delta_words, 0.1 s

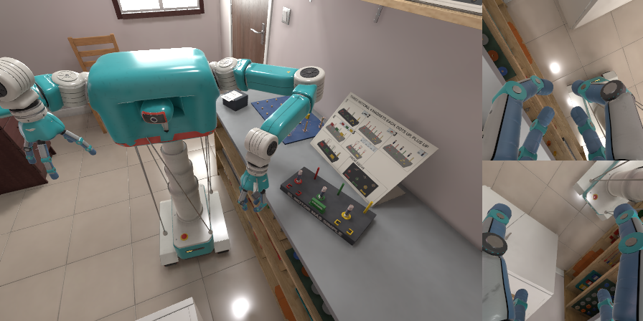R -476 421 444, 0 100 0, 97 0 25, 126, tips 0 -73 123, 72 0 123, 0 72 123, -72 0 123. L 39 588 408, -10 97 -23, -74 -22 -64, 32, tips 0 22 123, 23 0 123, 0 -22 123, -22 0 123. Base. Camera 745, 1 70 72, 100 -2 0

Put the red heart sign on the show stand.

R near 1 tipaway 0i500500500r500500500 L right 0 tipaway 0 open 1t500500500i501500500m500499500r500500500 B446498514
